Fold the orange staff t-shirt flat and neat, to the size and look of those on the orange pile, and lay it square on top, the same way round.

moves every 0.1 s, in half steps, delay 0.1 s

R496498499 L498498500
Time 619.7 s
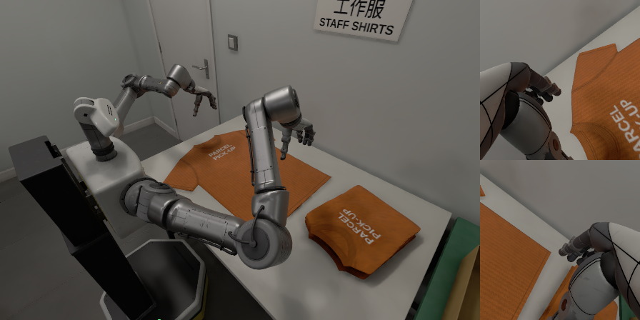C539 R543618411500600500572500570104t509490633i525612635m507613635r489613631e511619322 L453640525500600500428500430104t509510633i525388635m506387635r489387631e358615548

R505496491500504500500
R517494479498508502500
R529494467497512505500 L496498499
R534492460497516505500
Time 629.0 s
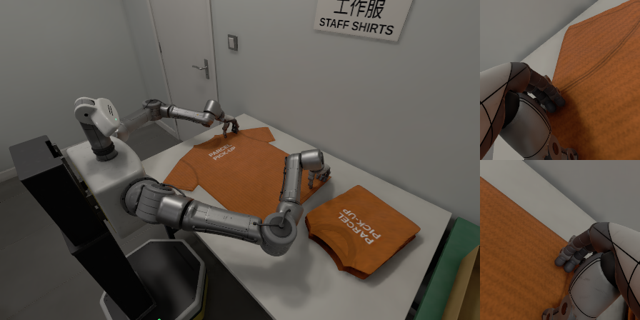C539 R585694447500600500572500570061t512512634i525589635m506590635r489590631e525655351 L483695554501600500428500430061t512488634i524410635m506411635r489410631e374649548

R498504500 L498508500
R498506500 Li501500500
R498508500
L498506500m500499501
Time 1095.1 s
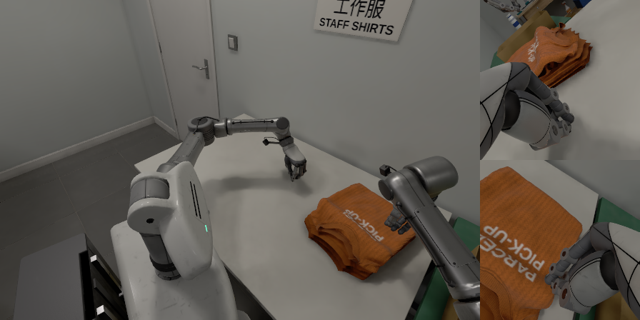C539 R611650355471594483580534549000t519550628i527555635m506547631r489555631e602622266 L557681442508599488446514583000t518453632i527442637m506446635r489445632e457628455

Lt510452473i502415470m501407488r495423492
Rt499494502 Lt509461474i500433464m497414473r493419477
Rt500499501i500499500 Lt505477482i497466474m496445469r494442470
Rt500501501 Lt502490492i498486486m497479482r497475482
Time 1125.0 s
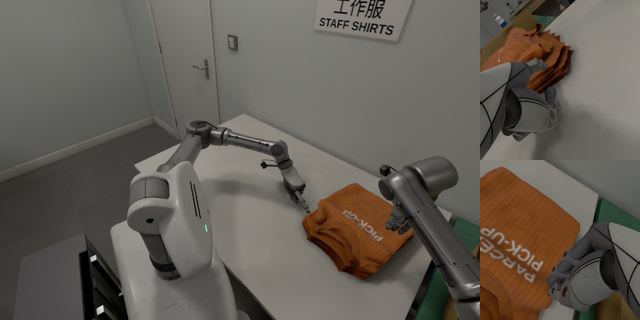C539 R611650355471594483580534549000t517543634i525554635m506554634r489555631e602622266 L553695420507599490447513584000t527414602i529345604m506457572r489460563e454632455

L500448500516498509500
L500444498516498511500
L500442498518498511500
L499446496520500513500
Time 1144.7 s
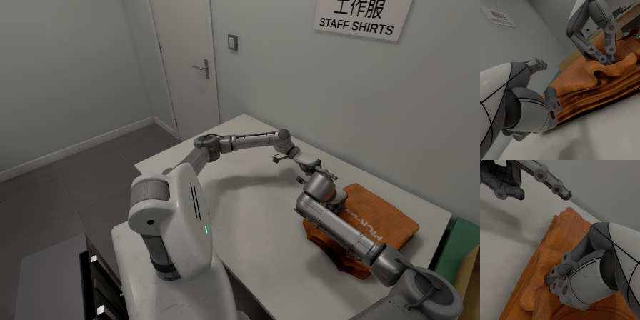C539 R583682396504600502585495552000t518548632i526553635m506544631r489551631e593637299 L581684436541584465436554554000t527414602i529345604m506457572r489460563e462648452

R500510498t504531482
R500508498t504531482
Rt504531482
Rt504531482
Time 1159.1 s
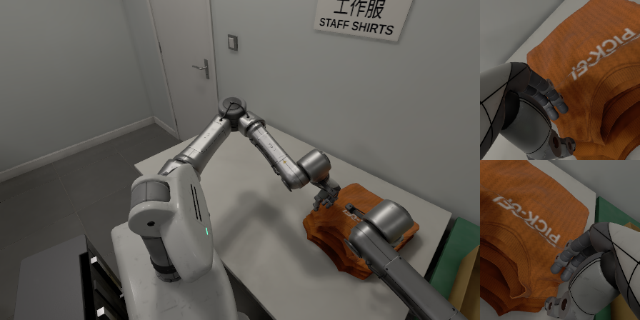C539 R596667345487599492584515552031t515526633i526574636m506573635r488573632e601628249 L572668389487599493415485449034t514475634i525424635m506425636r489424632e490601440

R491528495503500495500 L493530495501500496500e503524506
R491528495503500495500t500501500i500499500 L495530497501500496500e507530503
R493526497503500495500 L496528499503500493500e505524503
R494526499503500495500t500501500i500499499 L496526499e506526501
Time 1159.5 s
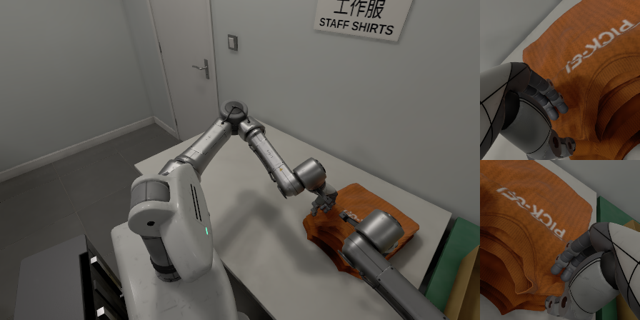C539 R594673344490599495585511552029t515527634i525573636m506573635r488573632e601632248 L571675388490599494415489448034t514475634i525424635m506425636r489424632e491605441

R496524501 L498524498501500496500e504522501
R498526498 L498524498502500498500
R500524498500500498500 L498522498
R498520500 L498518498
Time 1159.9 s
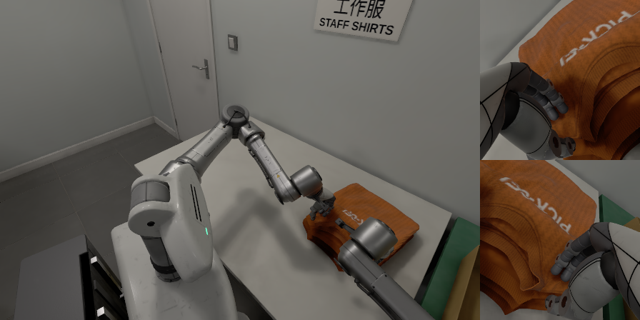C539 R594679344492600496585509552028t515528634i525573635m506573635r488573632e600636247 L571680388493600496415492448034t514475634i525424635m506425636r489424632e492609441

R498518500 L498516500
R498516500 L498516500500500498500
R500516500502500498500 L498514498
R500514500 L496512499
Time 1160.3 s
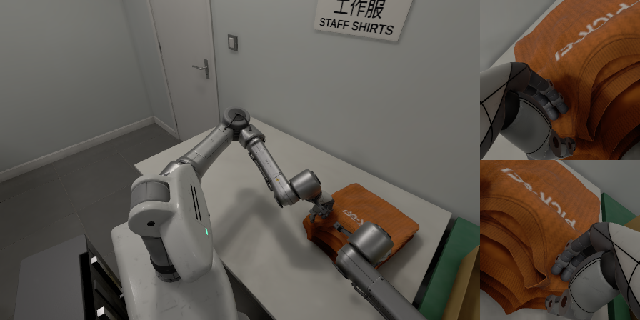C539 R594683344493600496585508552028t515528634i525573635m506573635r488573632e600639247 L571684388493600496415492448034t514475634i525424635m506425636r489424632e492612442

R500512500 L498510498502500500500
R498508500 L498506500
L498504500
Lm501499500
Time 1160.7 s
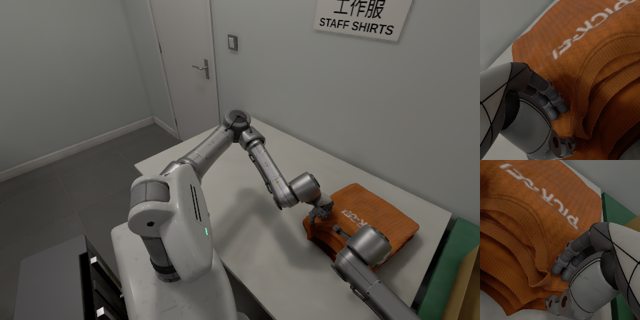C539 R595685344494600496585507552028t515528634i525572635m506573635r488573632e600641247 L571685388494600497415493448034t514475634i525424635m506425635r489424632e493614442

hold
hold
Li500500501m500499500
Ri499501501
hold
hold
Li501500500
hold
hold
Ri501500499 Li500499499
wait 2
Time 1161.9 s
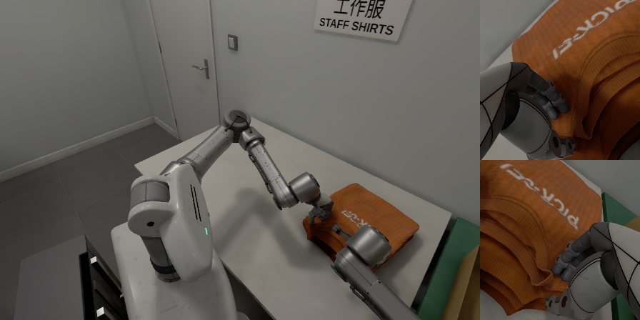C539 R595685344494600496585507552028t515528634i524573636m506573635r488573632e600641247 L571686388494600497415493448034t514475634i525425636m507424635r489424632e493614442

Lm499499500
hold
Li499499500
hold
Ri500501501 Li499500501
R498500500m500501500 Li500500501
R498504500 Lm501499501
R498506498
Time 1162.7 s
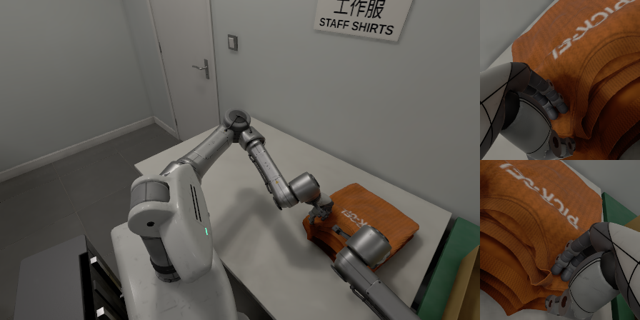C539 R595685344494600496585507552029t515528634i525573636m506573635r488573632e600641247 L571686388494600497415493448034t514475634i524424636m506424635r489424632e493614442

R498506498
hold
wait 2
Ri500498499m500499500r500498500 Lt500498500i500502500m500502500r500502500
Rt500503500i500494499m500495500r500494500 Lt501495500i500506500m500505500r500505500
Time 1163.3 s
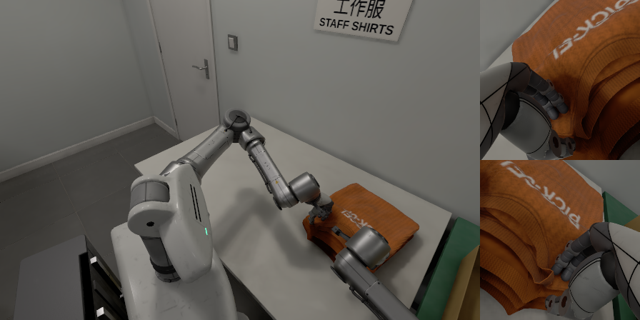C539 R595686344494600496585507552029t515528634i525573636m506573635r488573632e600642246 L571686388494600497415493448034t514475634i525424636m507424636r489424632e493614442

Ri500495500 Lt501495500i500506500m500505500r500505500
Rt500503500m500496500r500494500 Lt501495500i500506500m500505500r500506500
Rt500503500i500496500m500496500r500494500 Lt501496500i500506500m500505500r500506500
Rt500503500i500495500m500496500r500494500 Lt501496500i500506500m500505500r500506500
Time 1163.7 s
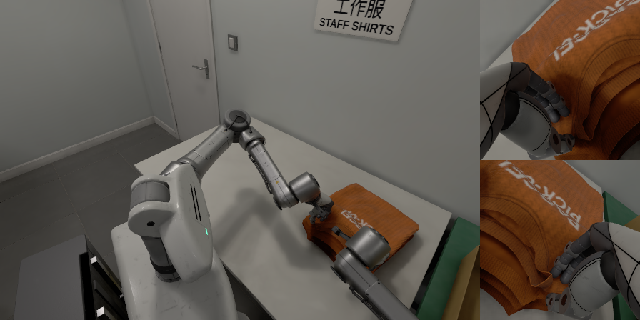C539 R595686344494600496585507552020t515531634i525567635m506568635r488567632e600642246 L571686388494600497415493448022t515469634i525431636m507430635r489430632e493614442

Rt500503500i500495500m500496500r500494499 Lt501496500i500507500m500505500r500506500
Rt500503500i500495500m500496500r500494499 Lt501496500i500507499m500505500r500506500
Rt501503500i500495500m500496500r500494500 Lt501496500i500507499m500505500r500506500
Rt501503500i500495500m500496500r500495500 Lt501496500i500507500m500505500r500506500
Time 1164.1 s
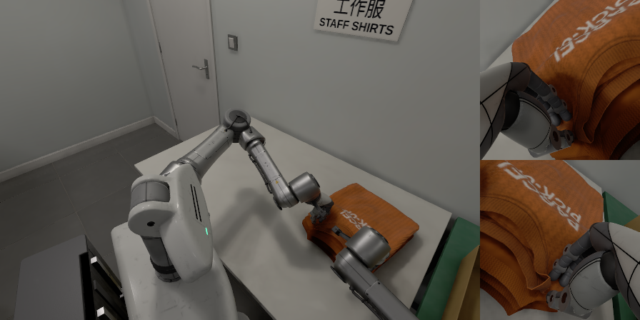C539 R595686344494600496585507552012t516534634i525562635m506563635r488559631e600642246 L571686388494600497415493448011t516465634i525439636m507436636r489437632e493614442

Rt501504500i500495500m500495500r500495500 Lt501495500i500505500m500506500r500506500
Ri500494499m500495500r500495500 Lt501495500i500506500m500506500r500506499
Rt501504500i500494499m500495500 Lt501495500i500506499m500506500r500506499
Rt501504500i500495499m500495500 Lt501495500i500505499m500506500r500505500
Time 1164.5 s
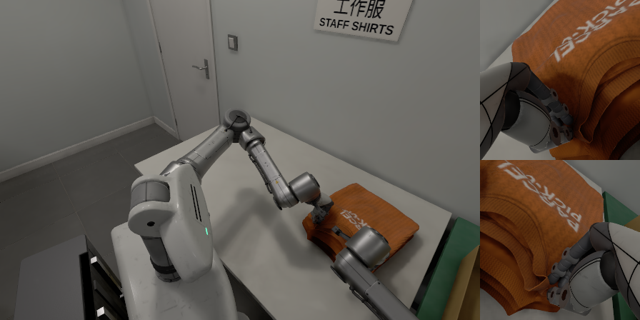C539 R595686344494600496585507552002t517538634i525556635m506558635r488553632e600642246 L571686388493600497415493448000t517460635i525445636m507443636r489444631e493614442

Ri500496500m500495500 Lt501495500m500506500
Rt501504501m500495500 Lt501494500r500502500
L498500498t501493499
Rt501505500 Lt501492499
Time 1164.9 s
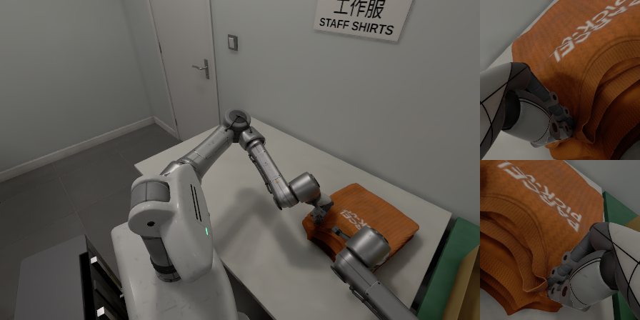C539 R595686344494600496585507552000t517541635i525551635m507553636r488552632e600642246 L571686388493600497415493448000t517457636i526447635m507448637r489448632e493614442

Rt501507499 Lt502483494i497509496m499505497
Rt501508499 Lt504469485i494517492m499510494
Rt502516494i497493497m499495497 Lt506459476i492524487m498513492
Rt504531486i495485493m499490495 Lt505461477
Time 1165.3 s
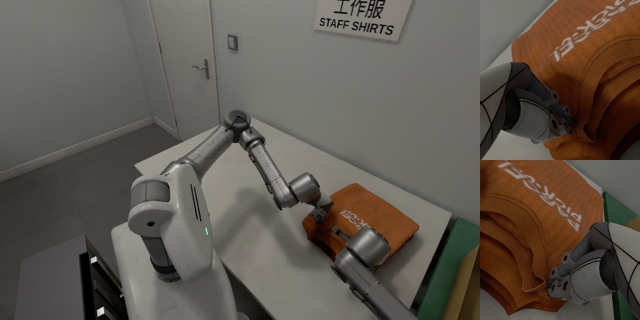C539 R595686344494600496585507552000t517543636i526552635m507552636r488552632e600642246 L571686388493600497415493448000t518452634i528447635m508450635r489448632e493614442

Rt506543476i493478488m499487492 Lt505464478i490523488
Rt506541477 Lt505464479
Rt505540477i493477488 Lt505465479
Rt505536479 Lt505465479
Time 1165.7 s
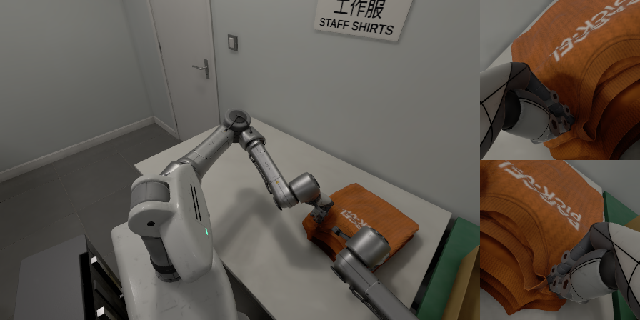C539 R595686344494600496585507552000t519550633i526555636m505544631r488552632e600642246 L571686388493600497415493448000t519450633i527445636m508450635r489448631e493614442

Rt504535480m500497499 Lt505465479
Rt504534479 Lt505465479
Rt504534479 Lt505465479
Rt504534479 Lt505465479
Rt504534479m500498498 Lt505465479
Rt504534479 Lt505465479
Rt504534479 Lt505465479
Rt504534480 Lt505465479
Rt504534480 Lt505465479
Rt504534480 Lt505465479
Rt504534479 Lt505465479
Rt504534479 Lt505465479
Rt504534479 Lt505465479
Rt504534480 Lt505465479
Rt504534480 Lt505465479
Rt504534480 Lt505465479
Rt504534479 Lt505465479
Rt504534479 Lt505465479
R498494500t504534479 L498494500t505465479
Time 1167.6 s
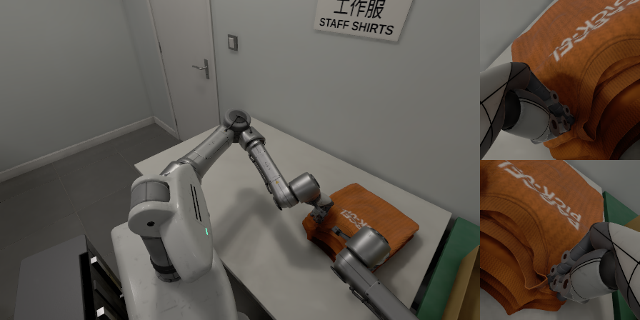C539 R595686344494600496585507552000t519551633i527555636m505542630r488552632e600642246 L571686388493600497415493448000t519450633i527446636m508450635r489448631e493614442

R498488500t504534480 L498490500t505465479
R498486500t504534480 L498486500t505465479
R498486498t504534480 L498484498t505465479
R498484498t504534480 L498484498t505465479
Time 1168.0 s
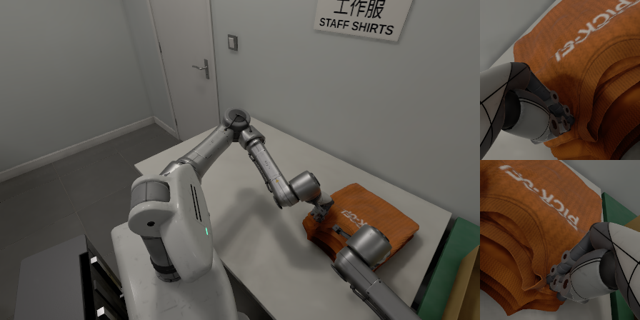C539 R595685344494600496585507552000t519551633i527555636m505542630r488552632e600641247 L571684388493600497415493448000t519450633i527445636m508450635r489448631e493613442

R500484500t504534479 L498484498t505465479
R500484500t504534479 L498484500t505465479
R498484500t504534479 L500484500t505465479i491525487
R498484498t504534480 L498484500t505465479
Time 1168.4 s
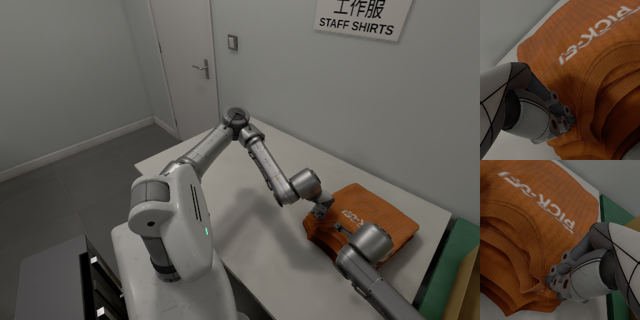C539 R595682344494600496585507552000t519551633i527555636m505542630r488552632e600639247 L571681388494600497415493448000t519450633i527445636m508450635r489449631e492611442

R498486498t499495501i498499499m501513505r500504500 L498486500t505465479
R498490498 L498490500t499504501i498500499m499495500r500496500
R498494500
Rt502517493i496487495m500502501
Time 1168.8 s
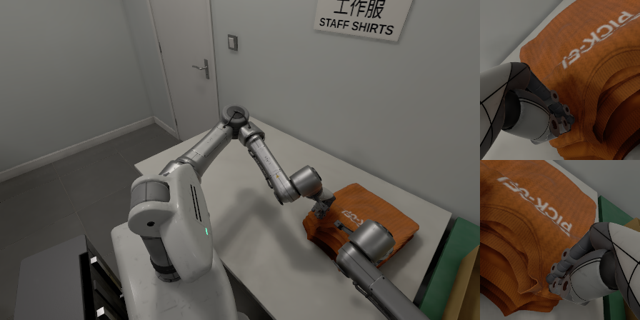C539 R595680344494600496585507552000t518549633i526557636m506548632r488555631e600638247 L571679388494600497415493448000t518451634i526444636m507449634r489447631e492610442

Rt502520491i496485493m500500501 Lt503487494i497510496m499501499
Rt502511496i497489496m500502502 Lt503484493i497512496m499502499
Rt500500499i499495498m500505502 Lt502491496i498509497m499501500
Rt499496500i499497499m500506503 Lt500501500i499504499m500498501
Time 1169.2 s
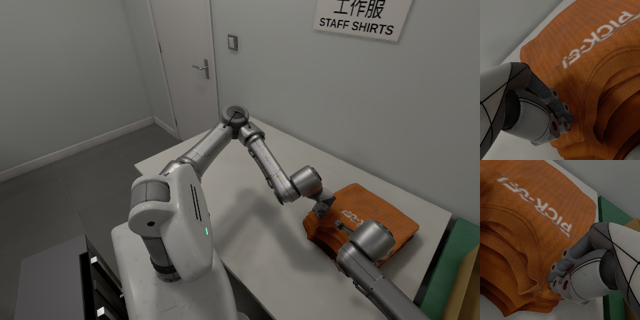C539 R595679344494600496585507552000t519551633i526558636m506548632r488555632e600638247 L571679388493600497415493448000t519450633i526443636m506448634r489445631e492610442

Lt500502500i499503499
Rt500499500i499496499m500505503
Ri499497499m500505503 Lm500498501
Rt499494501i500502500m500510503r500505500 L498498498500500498500t499507500i500496500m500491502r500494501
R498498500502500498500t497483501i500512501m500521504r500512500 L498500498501500496500t497520501i500484501m500483502r500488500
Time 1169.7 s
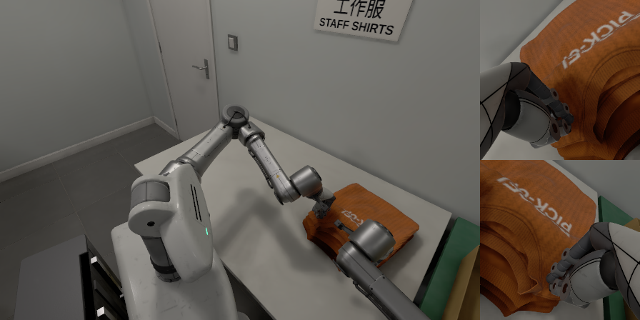C539 R595680344494600496585507552000t518549633i526558636m506549633r488556632e600638247 L571679388494600497415493448000t518452633i526443636m506448634r489445631e492610442

R498498500503500495500t496476501i501516500m500523502r500516500 L498500500503500495500t496527500i501479501m500474501r500476501
R498498500503500495500i500517500m500514500r500511499 L498500500503500495500t496522500i500481500r500481500
R500498500503502493500i499510499m500509499r500510500 L498500500503500493500t498512500i499488499m500487500r500487499
R500498500503502493500r500506500 L498500498503500493500r500495499e504502497
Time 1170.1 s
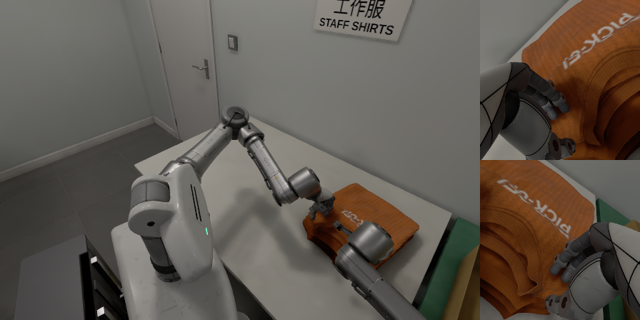C539 R595679345496600498585504552031t515526634i527574636m506572635r488571631e600638247 L571679388497600498415496448040t514478633i527422637m506422636r489422632e492611442

R498498500505500493500 L498502498503500493500
R498498500505498493500t500501500m501501500 L498500498503500493500
R498500500505500493500i500499499 L498502500505500493500t500499500i500500499
R498500500503500493500i499499499 L498500500505500493500i499501499m501500499
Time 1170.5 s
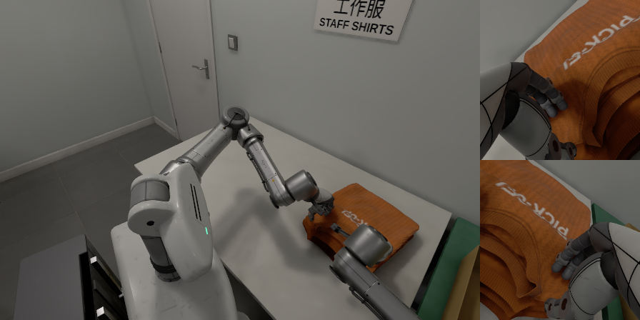C539 R595679345501600501585498552036t514525634i525577636m506576635r488576631e600639246 L571680388501600501415502448046t513481634i526418636m506419636r489419631e492611442

R498500500503500493500 L498500500503500493500
R500498500503500493500 L498500500503500493500
R500498500503500495500 L498500500503500493500
R498498500503500495500 L498502498503500495500
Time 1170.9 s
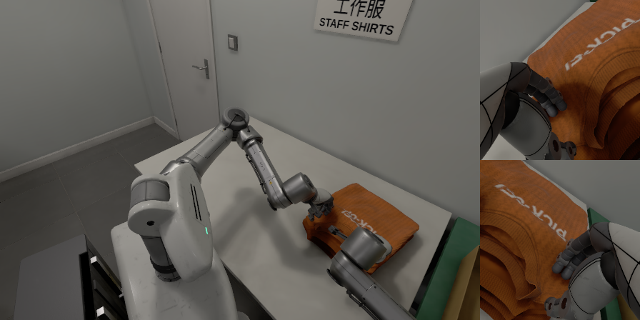C539 R596679345506600503585493552034t514525634i525576635m507576635r488576631e600641246 L571680388506600503415507448044t514480634i525419635m507419635r489419631e492613442

R498498500503500495500e500500500 L498502498503500495500
R498498500503500495500e500498500
L498498500502500498500
R498498500
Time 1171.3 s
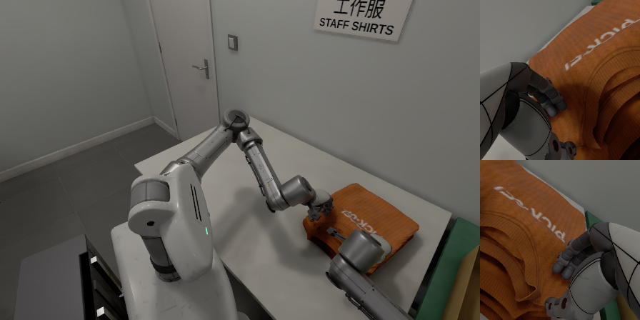C539 R596679345509599506585490552034t514525634i525576635m507576635r488576631e600641245 L571681388509599505415510448044t514480634i525419635m507419635r489419631e492614442

hold
hold
R498502498 L498502498
R498506498 L498506498
R498510500 L498508500
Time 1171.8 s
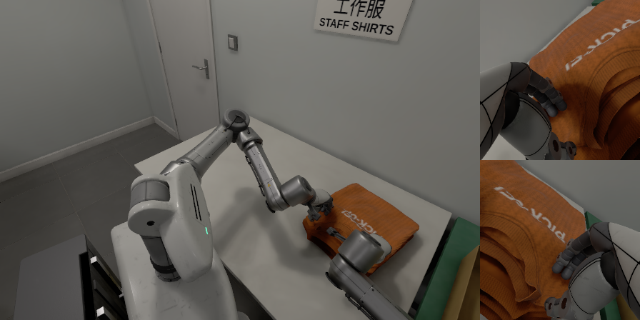C539 R596680345509599506585490552034t514525634i525576635m507576635r488576631e600641245 L571681388509599505415511448044t514480634i525419635m507419635r489419631e492614442

R498510500 L500508500
R498512500 L500510498
R498514498 L498512498
R498516498 L498512500
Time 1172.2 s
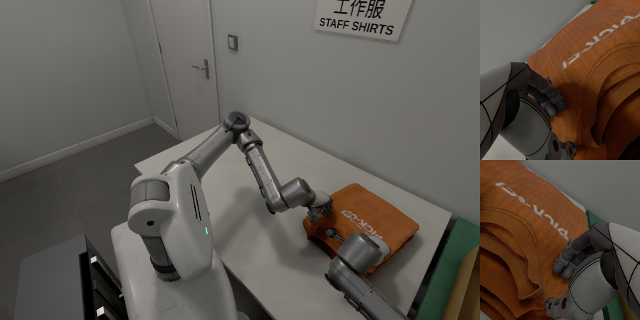C539 R596682346509599506585490552034t514525634i525576635m507576635r488576631e599643245 L572683388509599505415511448044t514480634i525419635m507419635r489419631e492616442

R498514500 L498512500
R498512500 L498510498
R498512500 L498510498
R498510500t500505500i500498500m500498500r500497500 L498510500
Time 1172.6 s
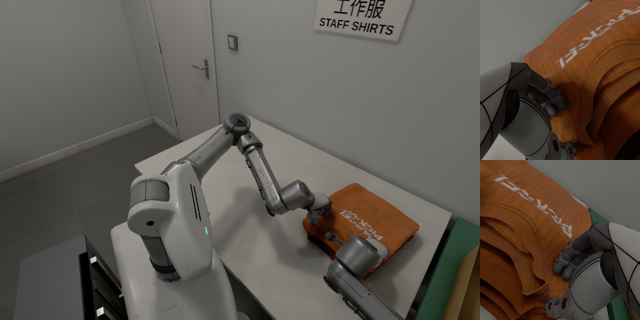C539 R596685345509599506585490552034t514525634i525576635m507576635r488576631e599645245 L571685388509599506415511448044t514480634i525419635m507419635r489419631e493618442

R498510500t501512498i500494499m500496499r500496500 L498508500t500499501m500500501
R498506498498500500500t501519495i499490498m500494498r500496500 Lt500496500i500502500m500501500r500503500
Rt501513497i499492499m500495499r500496500 Lt501489499i500505500m500503500r500505500
Rt499504499i500497500r500496500 Lt501486497i500508499m500504499r500506500
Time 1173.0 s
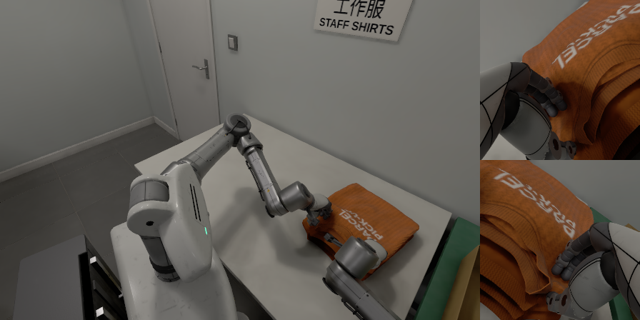C539 R596687345509599505585490552020t516535632i524571634m507573634r488573631e599646245 L571687388509599506415511448043t514478634i525419635m507419635r489419631e493619442

Rt498496502i501501501m500499501r500496500 Lt500492499i500506500r500505500
R500500500t498493502i501502501r500496500 L498502500t499499500i500502500m500503500r500504500
Rt498494502 L498504500t499503501r500504500
R498502500r500497500
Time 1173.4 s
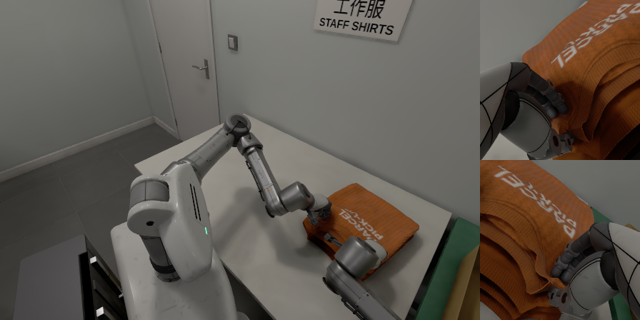C539 R596687345509599505585490552015t517538632i525568634m507570634r488568631e599646245 L571687388509599506415511448028t515469633i525426635m507423634r489425632e493619442

Ri500502501 Lr500503500
Rt499497501m500500501 L498504500t500501500m500501500
R500502498
Rt499497501 Lt500501500
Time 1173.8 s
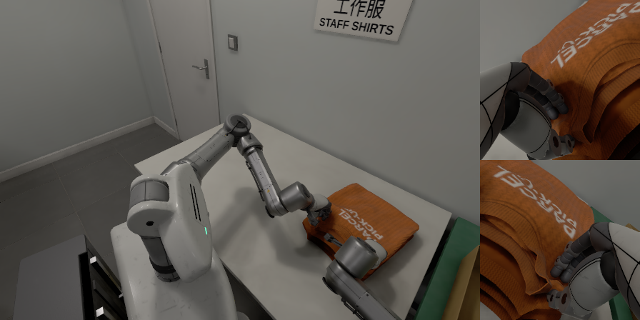C539 R596687346509599505585490552018t516535633i524569635m507570635r488566632e599646245 L571687388509599506415511448030t515472633i525426635m507424635r489428632e493620442

Rm500499500r500499500 L500504500
R498502500
L498504500t500501500
Rr500499500 L498504500
R498504498 L498506500i500499500
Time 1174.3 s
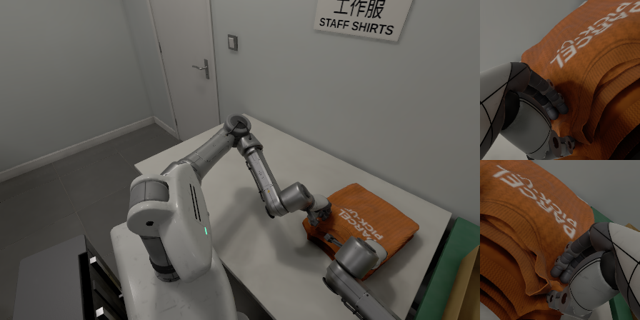C539 R596688345509599505585490552018t516534633i524569635m507569635r489565632e599646245 L572687388509599506415511448032t515473633i525426635m507424635r489429632e493620442

hold
R498502500 Lt500500501
Li500499501
hold
hold
Lr500502500
Lt500499500m500501500
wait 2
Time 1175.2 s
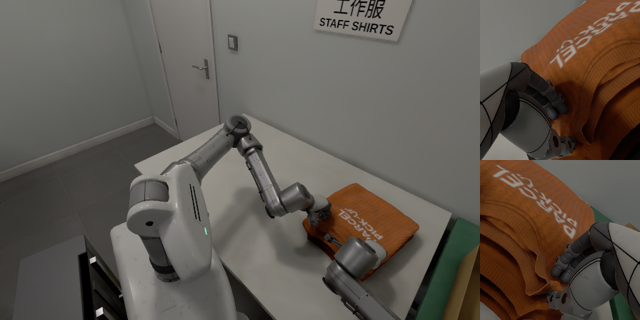C539 R596688346509599505585490552018t516534633i524569635m507569635r489565632e598646245 L572688388509599506415511448031t515473634i525426635m507425635r489430632e493620442

Li501500500
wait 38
Rt500505499i500497499m500498500 L498506500t501492498i499504499m500503500
Rt501518494i499490497m500494498 Lt502479494i498511497m500507499
R498504498t503531487i498483494m499490497 Lt504466487i498519494m499511497
Rt503531485i498482493m499489496r500498500 Lt504466485i498519493m499511496r500502500
Rt502525487i498484493 Lt502477489i499514495m500509497r500504500
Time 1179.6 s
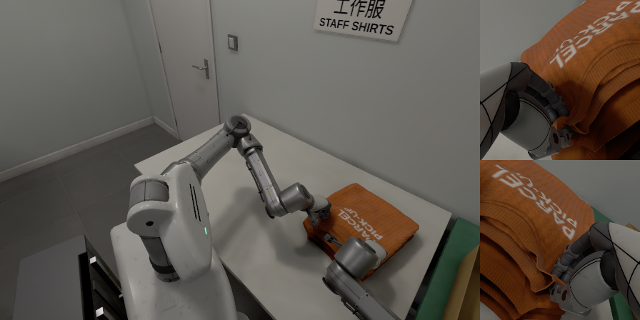C539 R596688345509599505585490552001t518546630i524563633m506564634r489564632e598647245 L572688388509599506415511448006t518456630i524436633m507431634r489430632e493620442

Rt502525487i498483493m500491497r500498500 L498504500t501480490i498515495m500507498r500504500
R498502500t502526487i498482493m500491497r500498500 Lt501480490r500504499
Rt502526487m500490497r500498500 L498506498t502479489i498517494m500508498r500505499
Rt503526486i499480492m500490496r500497500 Lt502478489i498518494m500508498
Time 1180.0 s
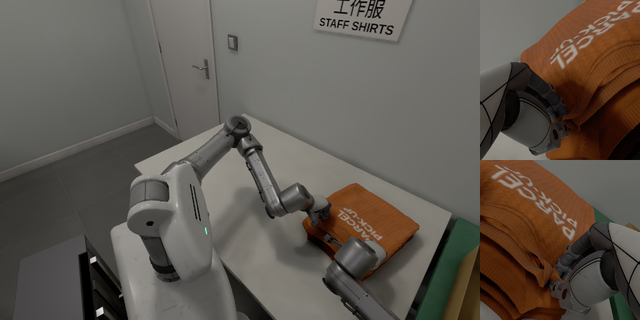C539 R596688346509599505585490552000t518547630i523563634m506563634r489562632e598647245 L572688389509599506415511448000t519451629i524436633m506436633r489433632e493621442

R500504498t503527486i498479492m500489496 Lt502477488i498519493m500509497r500504500
Rt503527485r500497500 L498504500t502476488r500504500
Rt503527485m499488495 Lt502475488i499520492m499509497
R498502500t503528485i498478490r500497499 L498506500t502475487r500503500
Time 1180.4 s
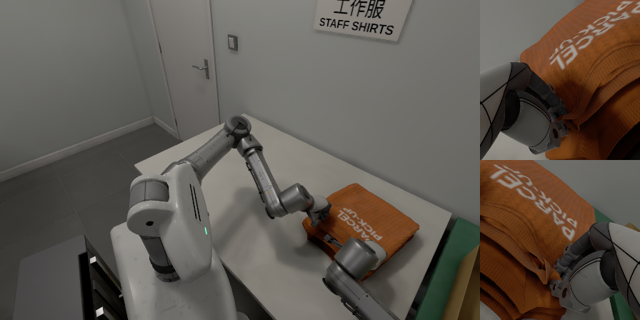C539 R596688345509599505585490552000t518548631i523563635m507562634r489560632e598647245 L572689388510599506415511448000t519451629i523436634m507437633r489437631e493621442

Rt503528485 Lt502475486i498522491m499510496r500503500
Rt503528485 Lt502475486m500511496
R498504498t503528485r500499500 Lt502474486
Rt503528485 Lt503474486
Rt503528484 Lt503474485i497522490r500502499
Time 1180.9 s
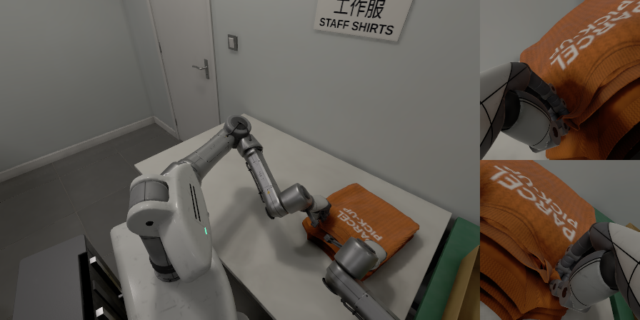C539 R596688346509599505585490552000t518548631i522564635m506561634r489558631e598647245 L572689388510599506415511448000t519451630i524437635m506438634r489440632e493621442

Rt503528484 Lt503473485i497523490m499511495
Rt503528484m500489495 Lt503473485
Rt503528484 Lt503473485r500502500
R500504500t503528484 Lt503473485
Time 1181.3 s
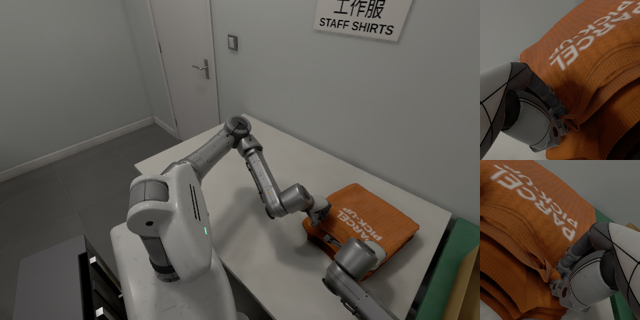C539 R596689345509599505585490552000t518548631i522564635m506561634r489559632e598647245 L572689388510599506415511448000t519451630i522436635m506439634r489441631e493621442

Rt503528484 Lt503473485
Rt503528484 L498506500t503473485
Rt503528484 Lt503473485
Rt503528484 Lt503473485
Rt503528484 Lt503473485
Rt503528484 Lt503473485
R498504498t503528484 L496504501t503473485
Rt503528484 Lt503473485
Rt503528484 Lt503473485
Rt503528484 Lt503473485
Rt503528484 Lt503473485
Rt503528484 Lt503473485
Rt503528484 Lt503473485
Rt503528484 Lt503473485
Rt503528484 Lt503473485
Rt503528484 Lt503473485
Rt503528484 Lt503473485
R500500500t503528484 L498502500t503473485
R500496500t503528484 L498498500498498502500t503473485
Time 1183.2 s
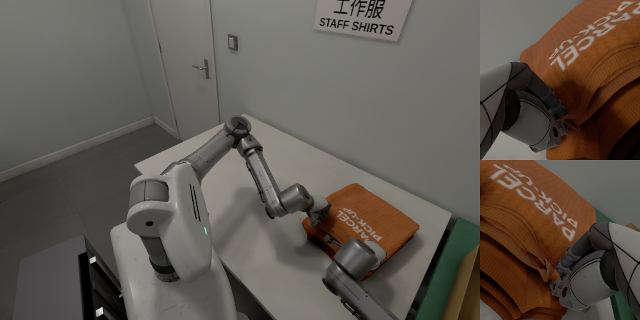C539 R596689346509599505585490552000t518548631i522564635m507561634r489558632e598647245 L572689388510599506415511449000t519451630i521436635m505440634r489442632e493621442

R500492500t503528484 L498492500t503473485
R498488498498500502500t503528484 L498488500t503473485
R498482498t503528484 L498484500498500502500t503473485
R498478500t503528484i500477490r500499500 L498480500499500504500t503473485
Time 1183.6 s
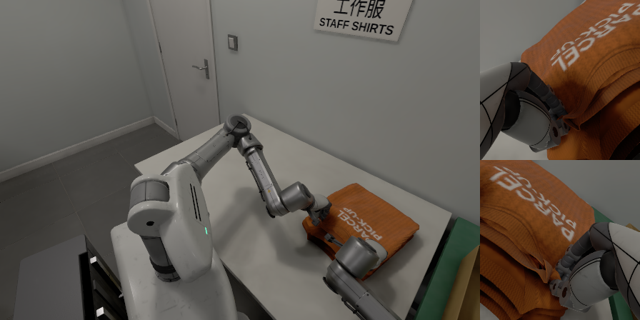C539 R596687346508600505585491552000t518548631i522564635m507561634r489558632e599646245 L572687388509599505415510448000t519451630i521436635m505440634r489442632e493620442

R500476500500500502500t503528484 L500476500t503473485
R500472500498500502500t503528485r500499500 L500474500498498502500t503473485
R502470500499500504500t503528485i493479491m499487494r500499500 L500470500496498503500t503473485
R502468502499500504500t503529485 L500468500497500505500t503473485
